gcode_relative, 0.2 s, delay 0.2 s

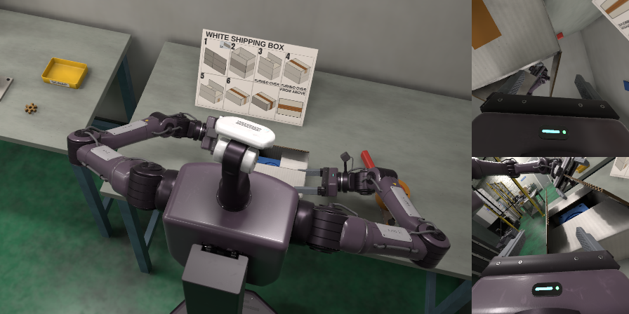R 383 -144 153, -12 97 -19, 88 1 -48, 104. L 485 83 153, 11 -97 -20, 88 0 48, 104. Base. Camera -529 -125 1639, 53 11 -84, 25 -97 3

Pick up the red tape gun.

T1 G91 G1 X0.3 Y-22.0 Z2.9 A0.0 B0.0 C0.0 S104.2
T2 G91 G1 X-0.1 Y22.8 Z2.9 A0.0 B0.0 C0.0 S104.0
